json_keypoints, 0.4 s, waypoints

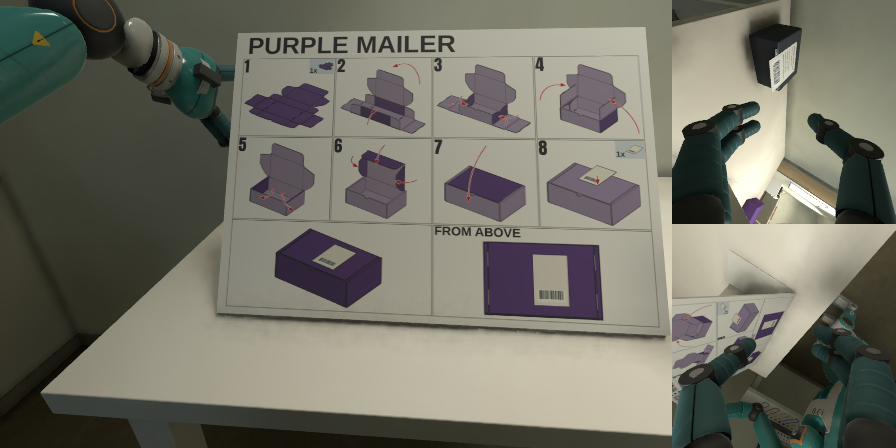R 361 -326 202, 19 36 -92, -86 -40 -33, 63, tips 0 -40 145, 12 40 147, -12 40 146. L 709 139 167, 75 -49 -45, 48 -7 87, 53, tips 0 35 146, 12 -35 147, -12 -35 146. Base. Head 0 24. Camera 193 0 201, 91 0 -41, 0 -100 0
{"right": {"points": [338.4, -368.4, 312.2, 396.3, -309.4, 215.9, 325.2, -342.2, 188.7], "thumb": [0.0, -40.3, 145.3], "index": [11.5, 39.8, 146.5], "middle": [-11.5, 39.5, 146.4]}, "left": {"points": [619.1, 197.3, 221.2, 726.4, 136.2, 198.9, 691.2, 141.3, 135.2], "thumb": [0.0, 35.5, 145.9], "index": [11.5, -34.6, 146.8], "middle": [-11.5, -34.6, 146.5]}, "base": [0.0, 0.0, 0.000], "head": [0.000, 0.420]}

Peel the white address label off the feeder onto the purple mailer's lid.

{"right": {"points": [338.2, -368.8, 312.2, 396.1, -309.6, 216.0, 325.0, -342.3, 188.8], "thumb": [0.0, -39.9, 145.3], "index": [11.5, 39.9, 146.5], "middle": [-11.5, 39.4, 146.7]}, "left": {"points": [658.0, 151.5, 214.9, 768.3, 96.8, 191.1, 732.1, 100.0, 127.8], "thumb": [0.0, 35.6, 145.8], "index": [11.5, -34.6, 146.7], "middle": [-11.5, -34.6, 146.8]}, "base": [-0.1, 0.0, 0.000]}
